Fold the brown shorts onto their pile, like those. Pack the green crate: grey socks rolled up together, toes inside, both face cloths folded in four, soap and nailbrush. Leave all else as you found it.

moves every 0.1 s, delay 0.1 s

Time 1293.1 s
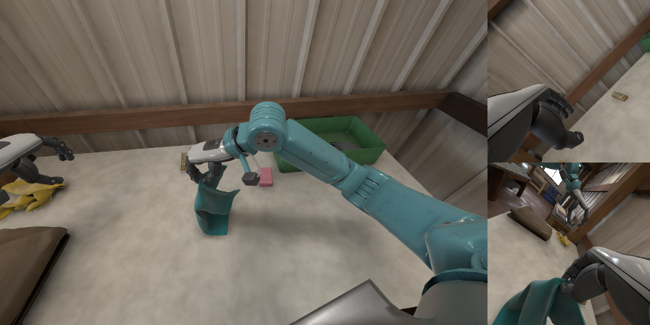C545 R478590325479598507406478525000t515542622i521558625m504557624e573585312 L401578323498593537503537407039t515480624i521426625m504426625e377567218 E478545

R495470501502517505500t503514495
R495472501503517504500i500488495
R495474501504517504500
R494475501504517504500i500487495m501495498
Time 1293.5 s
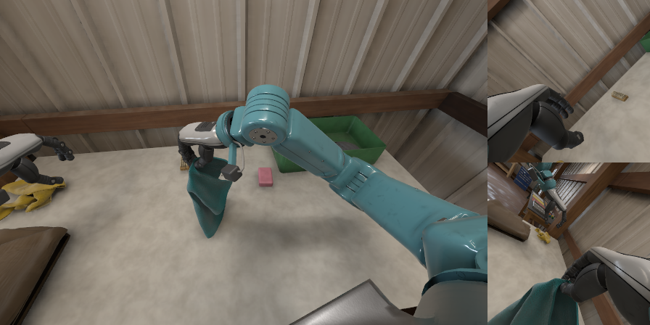C545 R475576327476595517418470549000t514542623i521557625m504557624e563582316 L401578323498593537503537407039t515480624i521426625m504426625e377567218 E478545

R494475501504517504500
R495474501504516504500
R495475501504516504500
R494475502504517504500
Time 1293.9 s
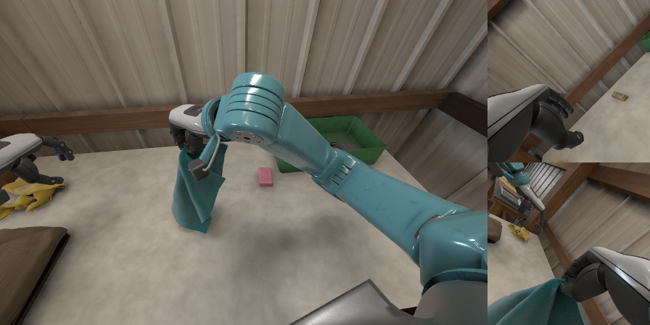C545 R474567328475593527432463563000t515542623i522557625m505557624e555578317 L401578323498593537503537407039t515480624i521426625m504426625e378567218 E478545

R494475501504517504500
R495477501504515504500t503514494e477478504
R495481501503513504500e483478505
R496486500502509503500e492475507
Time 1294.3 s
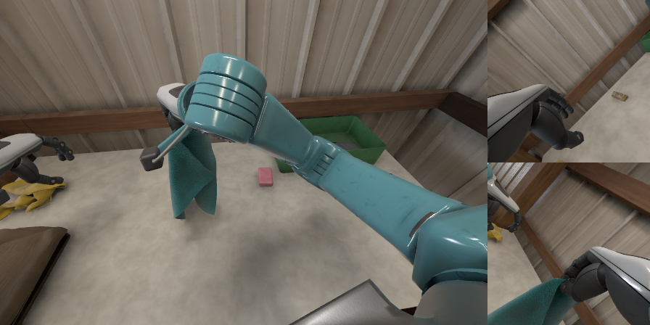C545 R471556329478589539453455576000t514543623i522557625m505557624e542568320 L401579323498593537503538407039t515480624i521426625m504426625e378567218 E478545

R498492500501506501500e501473509
R500496501501503500500e504481507
Re503493503
hold
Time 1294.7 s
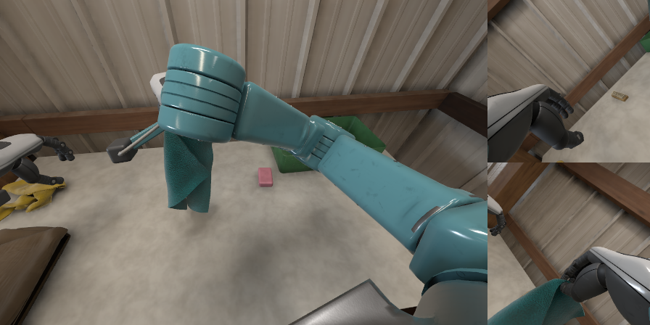C545 R470552329479588542460453579000t514543622i522557625m505557624e542561322 L401579323498593537503537407039t515480624i521426625m504426625e378567218 E478545

L500499500
hold
hold
E503500
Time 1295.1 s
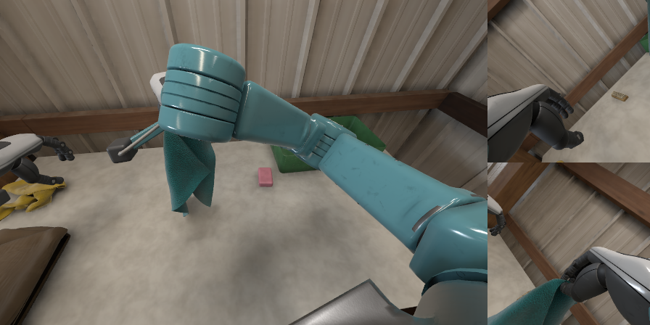C545 R470552329479588542460453578000t514543622i522557625m505557624e542561322 L401579323498593537503537407039t515480624i521426625m504426625e378567218 E478545

E520497
E544493
E564489
E563489
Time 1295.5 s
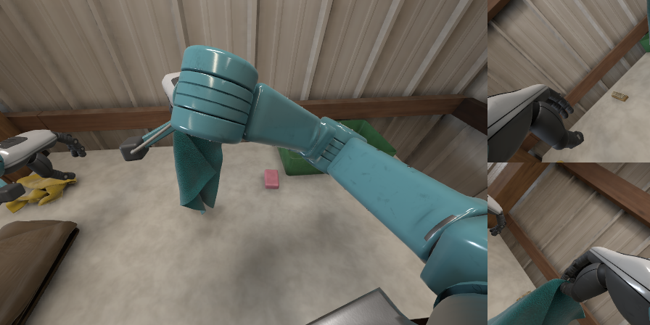C544 R481553332484588544468453582000t514543622i522557625m505557624e552561318 L412579333502593537493538408039t515480624i521426625m504426625e377567231 E484544

E543492
hold
hold
hold
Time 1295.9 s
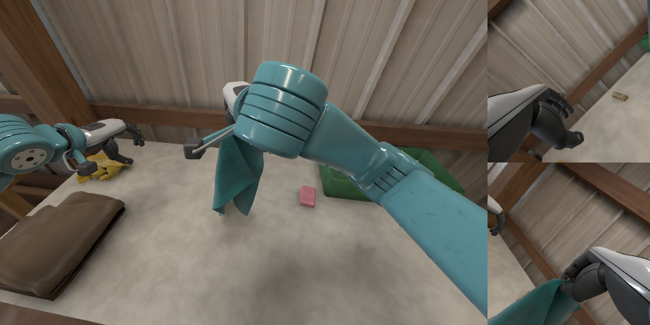C542 R500553334492588546484453587000t514543622i522557625m505557624e567562307 L433580348509593536477538410039t515480624i521426625m504426625e380568254 E495542

hold
hold
hold
hold
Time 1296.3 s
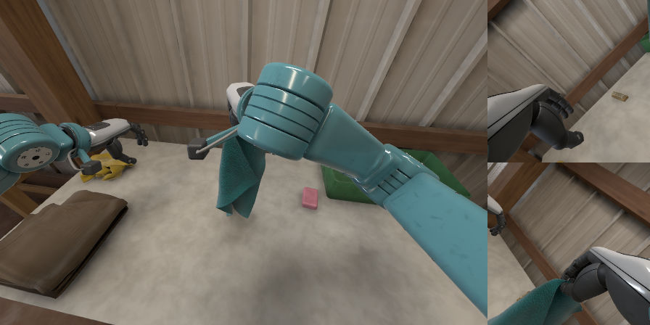C542 R501553334492588546484453587000t514543622i522557625m505557624e568562307 L433580348509593536476537410039t515480624i521426625m504426625e380568255 E495542

hold
hold
hold
hold
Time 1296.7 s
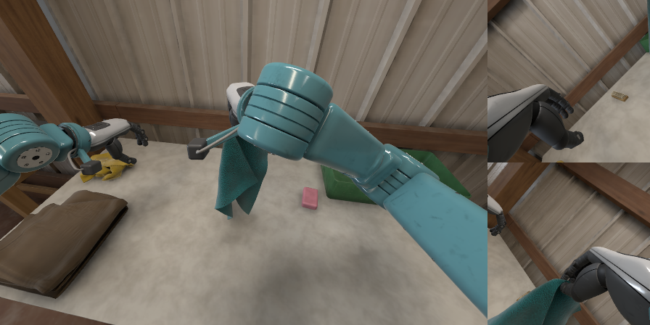C542 R501553334492588546484453587000t514543622i522557625m505557624e568562307 L433580348509593536476537410039t515480624i521426625m504426625e380568255 E495542

hold
hold
hold
hold
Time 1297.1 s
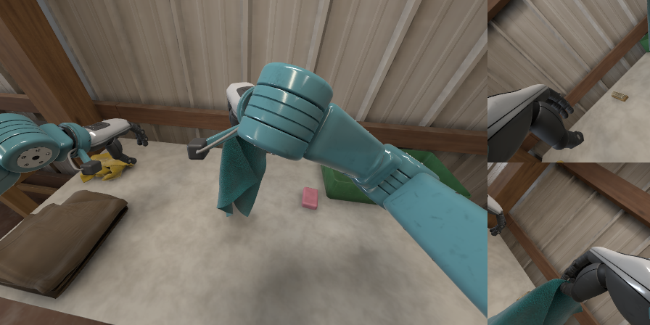C542 R501553334492588546484453587000t514543622i522557625m505557624e568562307 L433580348509593536476537410039t515480624i521426625m504426625e380568255 E495542

hold
hold
hold
hold
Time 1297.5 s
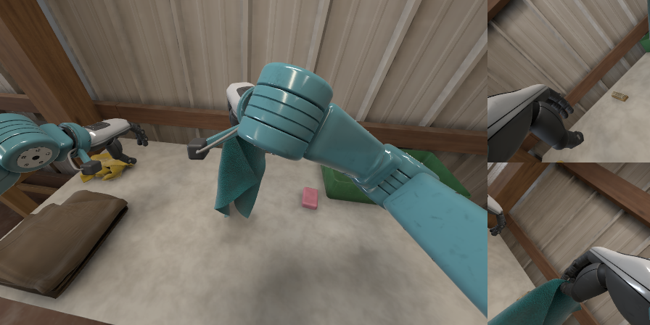C542 R501553334492588546484453587000t514543622i522557625m505557624e568562307 L433580348509593536476537410039t515480624i521426625m504426625e380568255 E495542

hold
hold
hold
hold
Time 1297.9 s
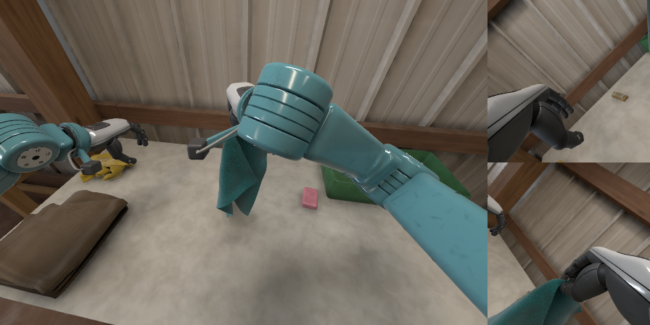C542 R501553334492588546484453587000t514543622i522557625m505557624e568562307 L433580348509593536476537410039t515480624i521426625m504426625e380568255 E495542

hold
hold
hold
hold
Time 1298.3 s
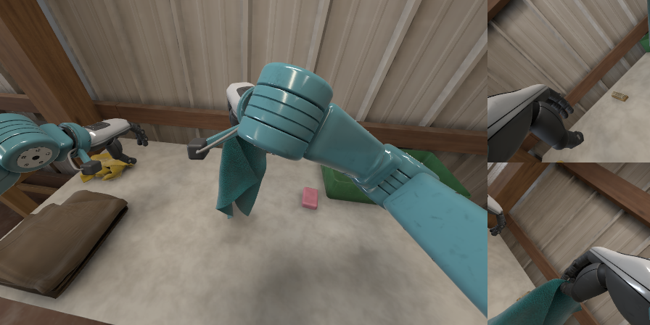C542 R501553334492588546484453587000t514543622i522557625m505557624e568562307 L433580348509593536476537410039t515480624i521426625m504426625e380568255 E495542

hold
hold
hold
hold
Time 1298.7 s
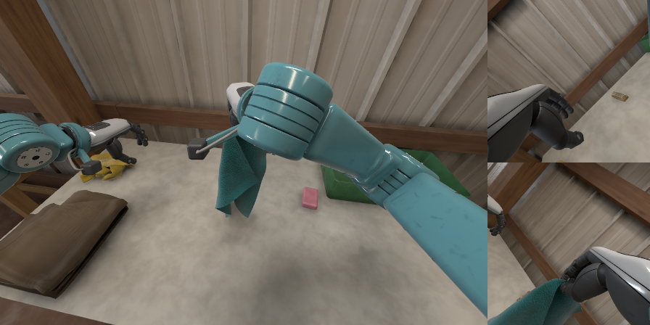C542 R501553334492588546484453587000t514543622i522557625m505557624e568562307 L433580348509593536476537410039t515480624i521426625m504426625e380568255 E495542

hold
hold
hold
hold
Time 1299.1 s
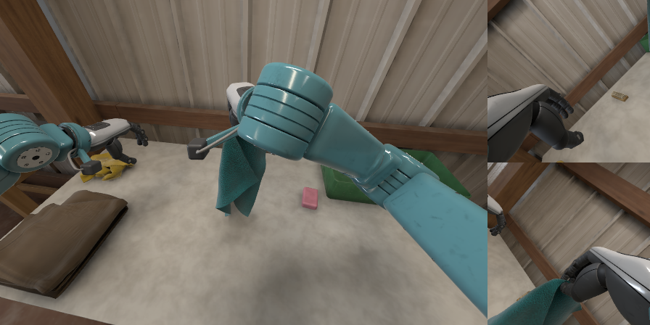C542 R501553334492588546484453587000t514543622i522557625m505557624e568562307 L433580348509593536476537410039t515480624i521426625m504426625e380568255 E495542

hold
hold
hold
hold
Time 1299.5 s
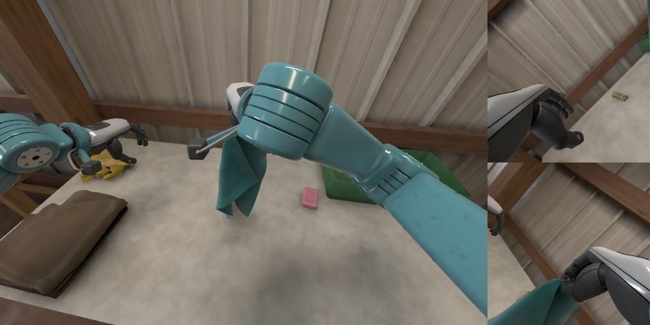C542 R501553334492588546484453587000t514543622i522557625m505557624e568562307 L433580348509593536476537410039t515480624i521426625m504426625e380568255 E495542

hold
R500500500500498500500
R501500500500496500500 L500500499499500499500
R502500499500493499500 L500499498499500497500
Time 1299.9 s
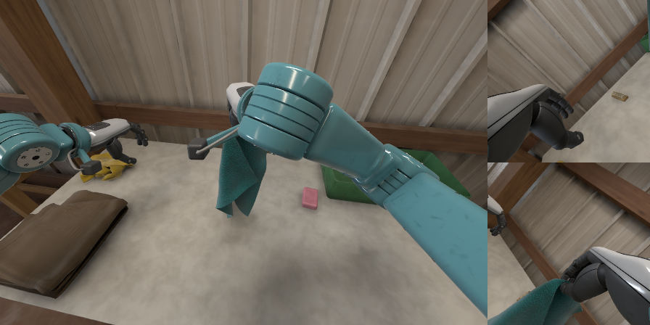C542 R501553334491588546482453586000t514543622i522557625m505557624e569563306 L433580348509593536476537410039t515480624i521426625m504426625e380568255 E495542

R503501499500490498500 L500499498499500496500
R503501499500487498500 L500499498498500495500
R503501499500485498500 L500499497497499495500
R504500500500484498500 L500499497498499495500
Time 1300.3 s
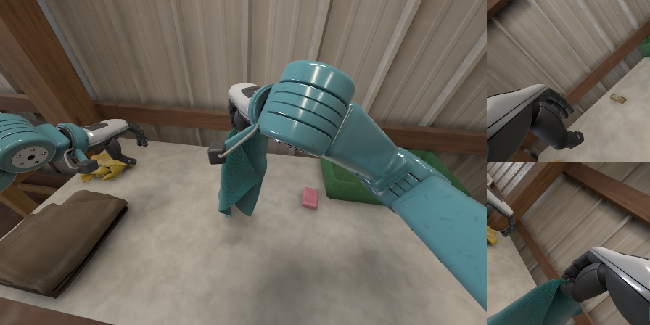C542 R502554333487588545468453583000t514543622i522557625m505557624e576565305 L433579347515593534479536409039t515480624i521426625m504426625e379568254 E495542

R504501499500483498500 L501499497498500495500
R503501499500483498500 L500499497498500494500
R503501499500484498500 L500499497497499494500
R503501500500484498500 L500499497497499495500
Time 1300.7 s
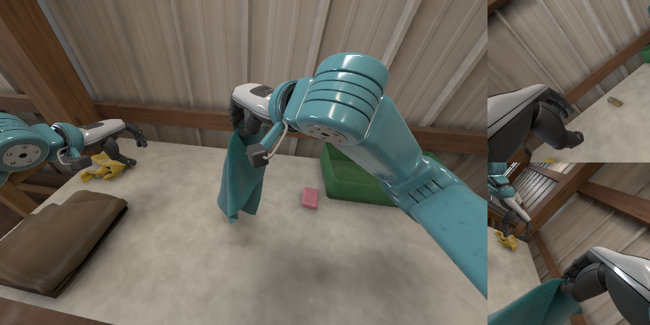C542 R503554333479589541448455572000t515543623i522557625m505557624e585567302 L434579345522592531482535408039t515480624i521426625m504426625e378567252 E495542

R504501500500484498500 L500499497498500495500
R504502500500484498500 L500499497498500494500
R503502499500484498500 L500499497497500494500
R503501499500484498500 L500499497497499495500
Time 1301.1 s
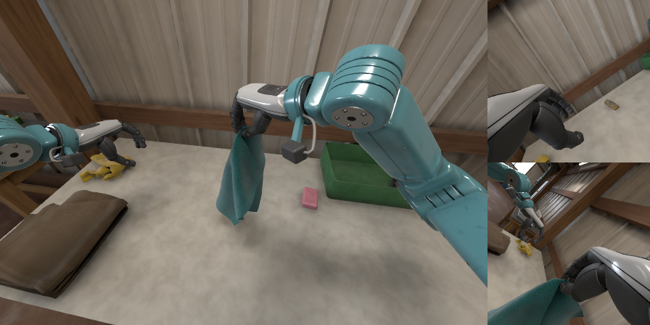C542 R504555333473590535431457558000t515543623i522557625m505557624e591568299 L434578344529591528485533407039t515480624i521426625m504426625e378567251 E495542

R503501500500484497500 L500499496498499495500
R503501500500484497500 L501499496498500494500
R503501499500484498500 L501499496497500494500
R503501499500484498500 L501499497497499494500
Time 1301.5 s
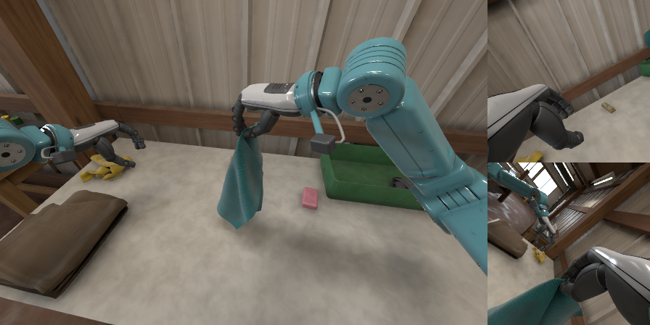C542 R505555332469591529418460540000t515543623i522557625m505557624e595567298 L435578342536590525489531405039t515480624i521426625m504426625e377567250 E495542

R503500500501484497500 L501499497498499494500
R503500500501484496500 L501499496498499494500
R503501499501485496500 L501499496498499493500
R503502499502485496500 L502499495497499493500
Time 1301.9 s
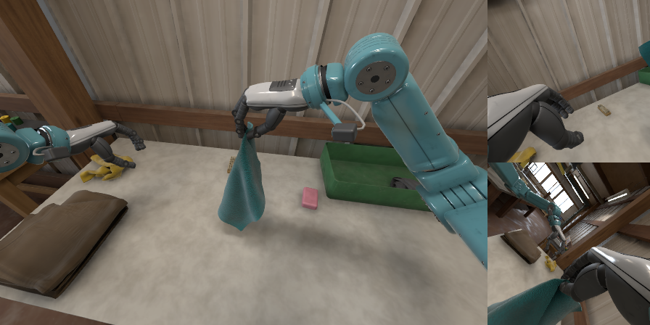C542 R506556332467592522409463519000t516543623i522557625m505557624e595566298 L435577341544587522493528404039t515480624i521426625m504426625e376567248 E495542

R502502499502485495500 L502499495497499492500
R502501499502485494500 L503499494498499492500
R502502498503485494500 L503499494498498491500
R502502498503485494500 L503499494497498491500
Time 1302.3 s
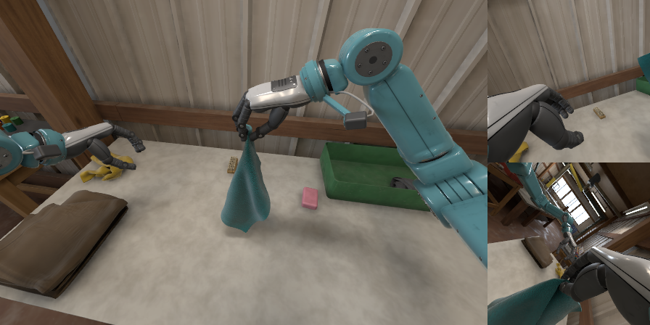C542 R508556331470594518405470498000t516543623i522557625m505557624e593564300 L437577338553582520497525403039t515480624i521426625m504426625e375567245 E495542

R502502498503485494500 L503498494497498491500
R502502499503485493500 L504498494498498491500
R502502499504486493500 L504499494498498491500
R502501498504486494500 L504499494497498491500
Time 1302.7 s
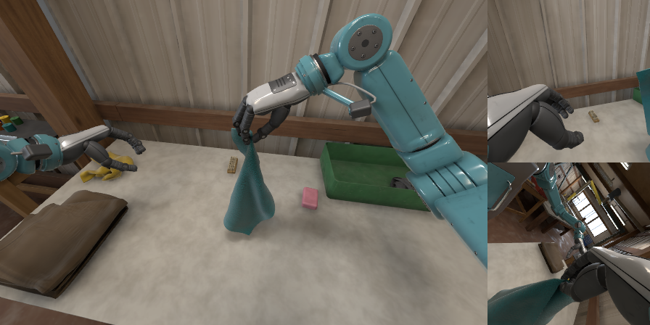C542 R509557330475595516405479475000t516542623i522557625m505556624e589561303 L439576336563575519504522402039t515480624i521426625m504426625e374567242 E495542

R503501498504486494500 L504499494497498491500
R502502498504486493500 L504499494498498491500
R502502498504486493500 L504499494498498491500
R502502499504485493500 L504499494498498492500
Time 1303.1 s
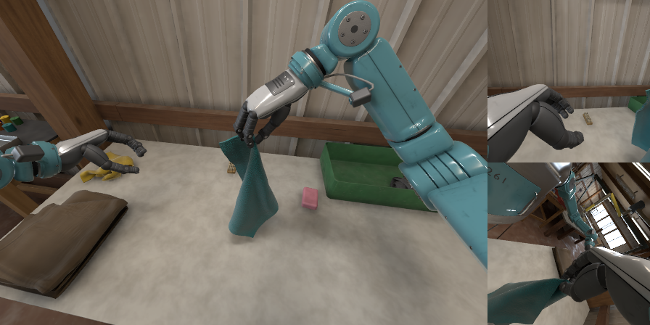C542 R510558329480596518411490455000t516542623i522557625m505556624e585557305 L441575333572567519509517402039t515480624i521426625m504426625e374567238 E495542

R501502499504486493500 L505499494498498492500
R501502498504486493500 L505499494498498491500
R501501498505486494500e492488504 L505499494498498491500
R501501498506486494500e496485503 L505500494499498491500
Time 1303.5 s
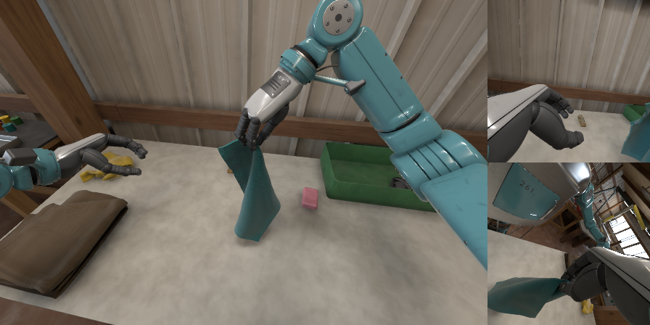C542 R510559329485597519420499440000t516542623i522557625m505556624e581554306 L443574331578559519513514402039t515480624i521426625m504426625e373567236 E495542

R500501499506487493500e498482502 L506500494499498491500
R500502499506487493500e498481502 L506500494499498492500
R500502498506487493500e499482501 L505500495499498492500
R501501498506486493500e497482501 L506500495499498492500
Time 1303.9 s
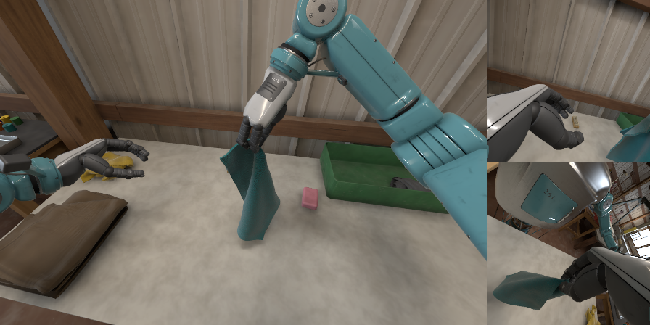C542 R511560328490596526436514424000t517542623i522557625m505556624e580545307 L445574329585548521518510402039t515480624i521426625m504426625e373567232 E495542

R501501498506486494500e497480501 L506500494499498491500
R500502498506487494500e498482500 L506500494499498491500
R501502499507487494500e497482500 L506501495499498492500
R501501499507487493500e497482499 L506500495499498492500
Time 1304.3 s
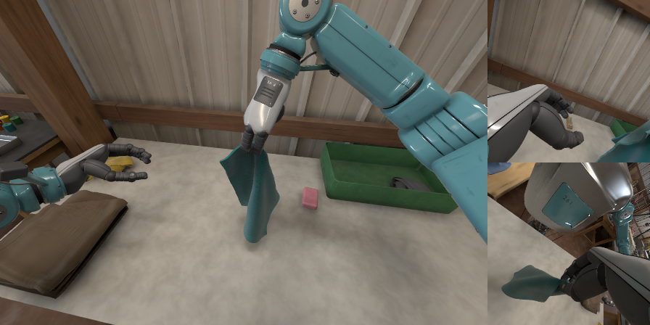C542 R511560328493594533454526415000t517542623i522557625m505556624e579538308 L448573326590538523522506403039t515480624i521426625m504426625e373568230 E495542

R501502498506487493500e497483499 L506500494499498492500
R500502498505488494500e496483499 L505500494499498492500
R500501499505489495500e498484498 L504500496499498493500
R500500499504492497500 L504499497499499495500
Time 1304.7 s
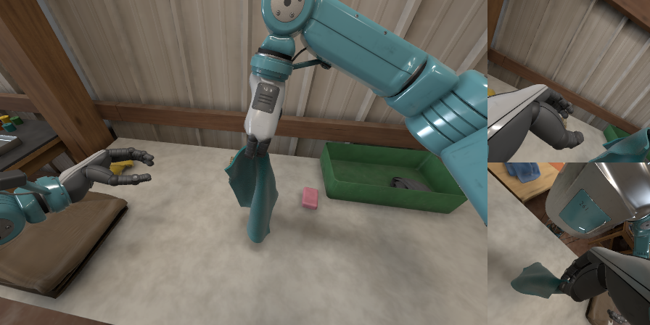C542 R512561328495592540473537411000t517543623i522558625m505555624e577531307 L450573324593527525526501403039t515480624i521426625m504426625e374572227 E495542

R501501499502496498500 L503500498
L501501500500500499500
hold
R500500500500500500500 L500500500
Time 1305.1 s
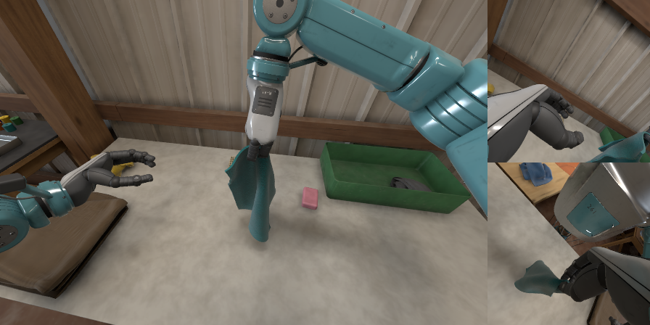C542 R512561327495591542479540411000t517543623i522558625m505555624e577530307 L451573324594524525526500403039t515480624i521426625m504426625e375573227 E495542

hold
hold
hold
hold
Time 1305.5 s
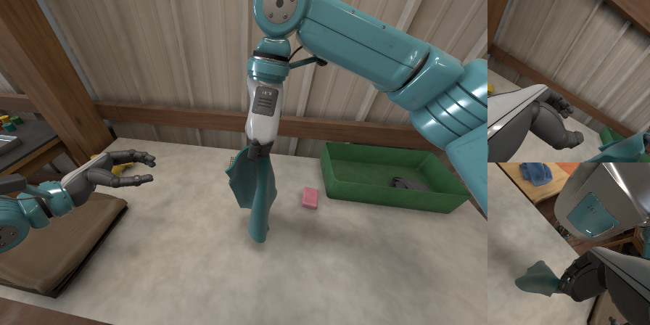C542 R512561327495591542479540411000t517543623i522558625m505555624e577530307 L451573324594524525526500403039t515480624i521426625m504426625e375573227 E495542

hold
hold
hold
hold
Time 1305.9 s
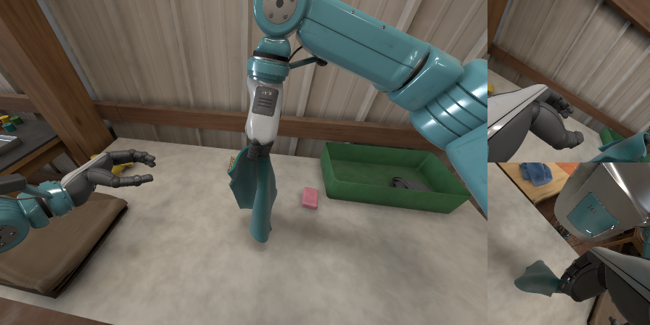C542 R512561327495591542479540411000t517543623i522558625m505555624e577530307 L451573324594524525526500403039t515480624i521426625m504426625e375573227 E495542

hold
hold
hold
hold
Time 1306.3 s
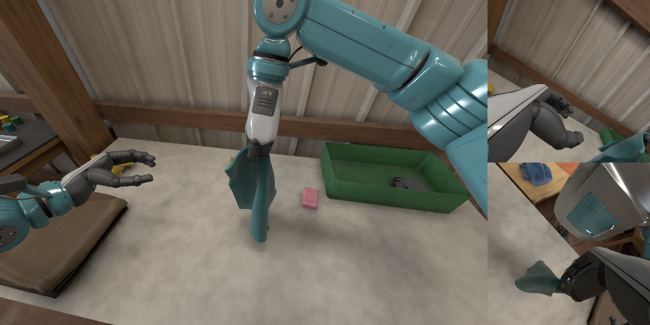C542 R512561327495591542479540411000t517543623i522558625m505555624e577530307 L451573324594524525526500403039t515480624i521426625m504426625e375573227 E495542

hold
hold
hold
hold
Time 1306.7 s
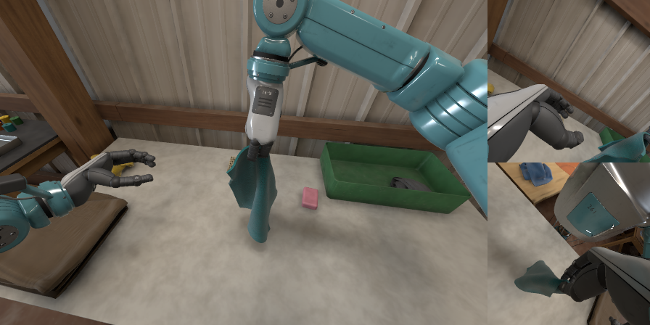C542 R512561327495591542479540411000t517543623i522558625m505555624e577530307 L451573324594524525526500403039t515480624i521426625m504426625e375573227 E495542

hold
hold
hold
hold
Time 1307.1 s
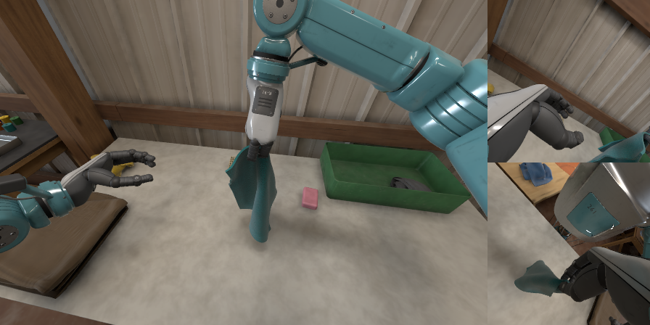C542 R512561327495591542479540411000t517543623i522558625m505555624e577530307 L451573324594524525526500403039t515480624i521426625m504426625e375573227 E495542

hold
hold
hold
hold
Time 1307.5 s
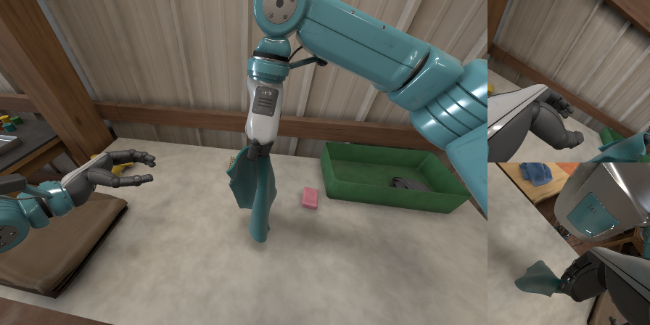C542 R512561327495591542479540411000t517543623i522558625m505555624e577530307 L451573324594524525526500403039t515480624i521426625m504426625e375573227 E495542

hold
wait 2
R499500501 L503500500500499500500
R499500502 L506499500501498501500
R498500504500502500500 L512498501501497501500
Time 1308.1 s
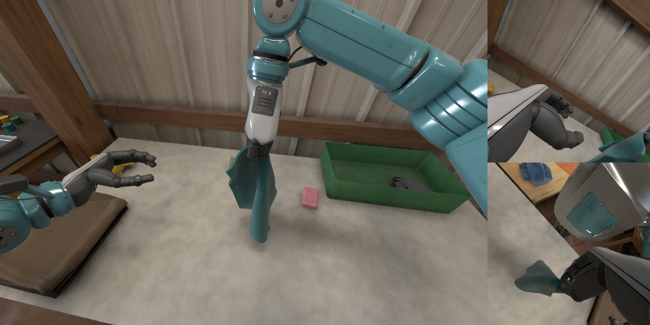C542 R512561328495591542479540411000t517543623i522558625m505555624e577530307 L452573324593524526527500404039t515480624i521426625m504426625e375575227 E495542

R498499506500503500500 L517497501501496502500
R497499508500504499500 L522495502502494502500
R497500510501505499500 L525495502502493503500
R497500510501505500500 L526494503502492503500
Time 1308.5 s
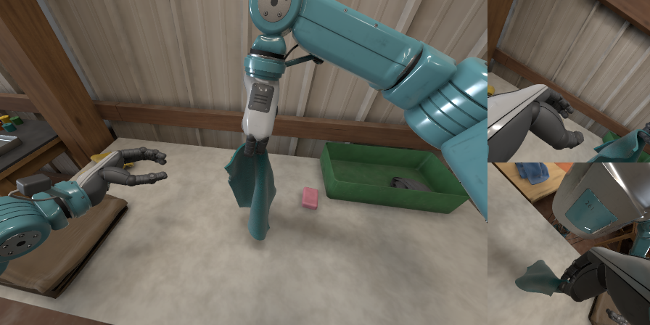C542 R511561331498591542474541412000t517542623i522558625m505555624e574529307 L461571325590527534535504406039t515480624i521426625m504426625e386591232 E495542

R497500510500504500500 L526495503503492503500
R497500509500504500500 L526495502503493503500
R497500509501505500500 L525495502502493503500
R497500510501505500500 L526494502502493503500e534517522
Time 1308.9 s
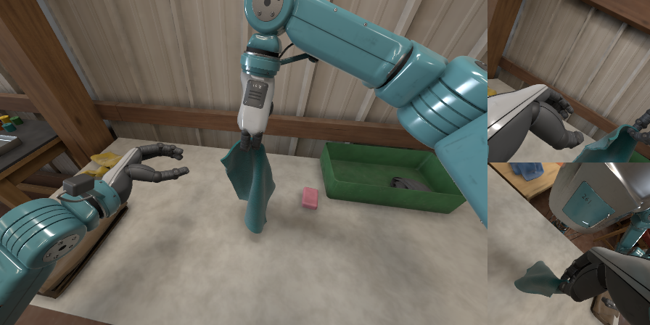C542 R509561335501590543469541414000t517542623i522557625m505555624e572529307 L471569326584529545545508411039t515480624i521426625m504426625e401603241 E495542

R497500510500505500500 L526495502502493503500
R497500509500504500500 L523495502502493502500
R497500507500503500500 L520496502502494502500
R498499505501502500500 L514497502502496502500
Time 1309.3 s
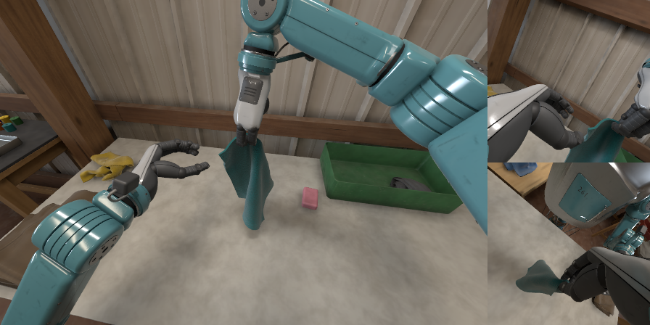C542 R508561339504590542463541416000t517542623i522557625m505555624e569529308 L481567327579530554553513416039t515480624i521426625m504426625e416608249 E495542

R499499503501502500500 L509498501
R499500501500501500500
L501500500500500500500
hold
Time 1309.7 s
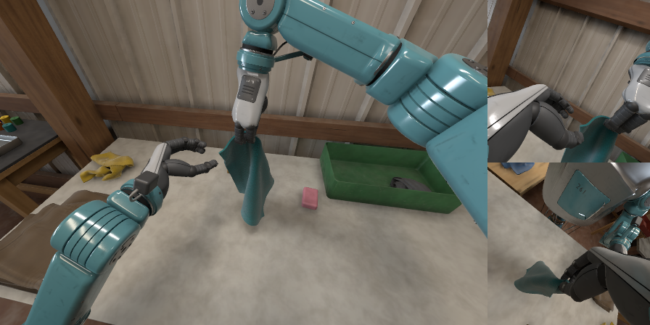C542 R508561340504590543462541417000t517542623i522557625m505555624e569529308 L483566328577531556554514417039t515480624i521426625m504426625e419609250 E495542

hold
hold
hold
hold
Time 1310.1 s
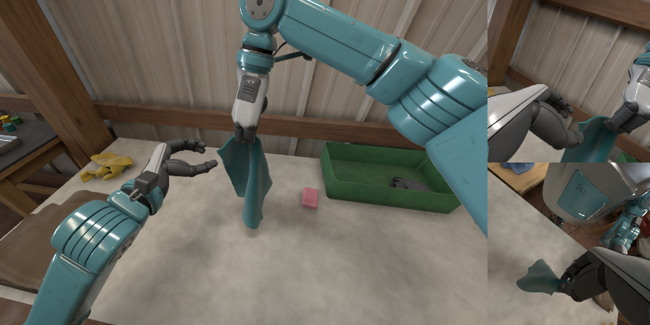C542 R508561340504590543462541417000t517542623i522557625m505555624e569529308 L483566328577531556554514417039t515480624i521426625m504426625e419609250 E495542

hold
hold
hold
hold
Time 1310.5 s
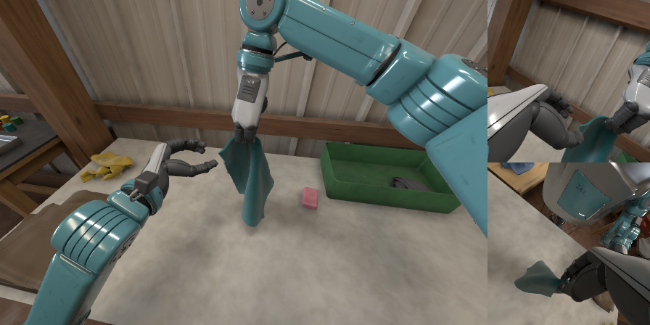C542 R508561340504590543462541417000t517542623i522557625m505555624e569529308 L483566328577531556554514417039t515480624i521426625m504426625e419609250 E495542

hold
hold
hold
hold
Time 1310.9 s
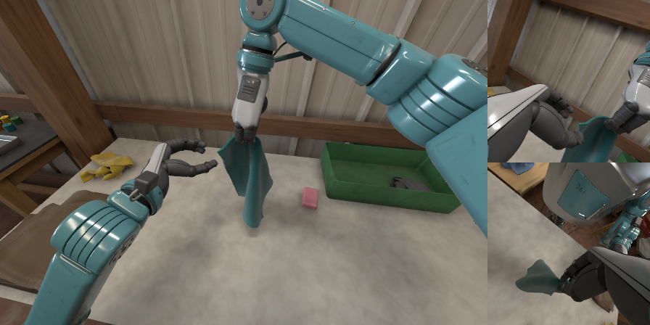C542 R508561340504590543462541417000t517542623i522557625m505555624e569529308 L483567328577531556554514417039t515480624i521426625m504426625e419609250 E495542

hold
hold
hold
hold
